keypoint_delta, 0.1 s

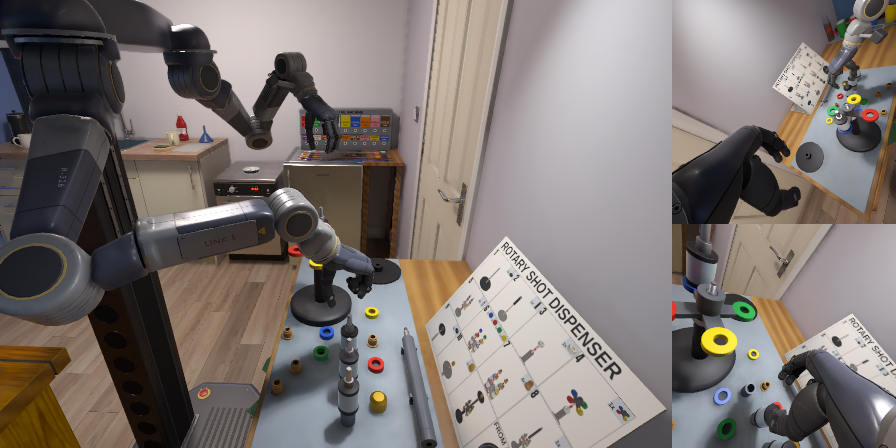R 19 405 545, 0 100 0, 84 0 55, 48, tips 15 15 124, 24 78 125, 7 78 125, -10 40 66, -21 39 60. L -41 192 938, 0 100 0, -80 0 59, 44, tips 15 -17 124, 24 -76 125, 6 -76 125, -10 -40 66, -22 -39 59. Base. Camera 565, 0 42 91, 100 0 0

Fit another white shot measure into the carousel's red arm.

R506528476505499501497499496t500500500i500500500m500500500r500500500l500499500 L500500500t500500500i500500500m500500500r500500500l501500499 B500500500
